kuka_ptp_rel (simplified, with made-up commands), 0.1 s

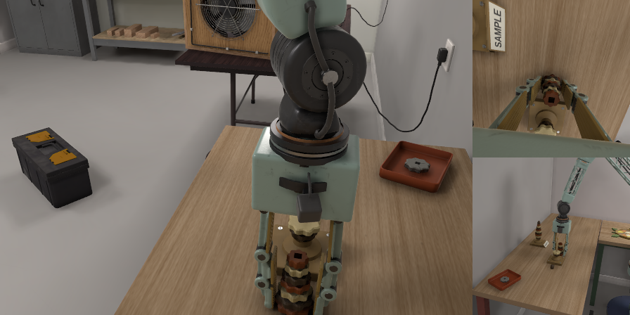R joints -20 44 117 0 19 -70, 668 226 847, 0 0 -100, -100 0 0, 56. Torso joints 151. Base. Camera 690 -229 1323, -20 85 -49, 97 23 0

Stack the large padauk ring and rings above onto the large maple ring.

PTP_REL {A1 0.00, A2 -0.37, A3 0.04, A4 0.02, A5 0.36, A6 -0.01}
GRIP(53.5)
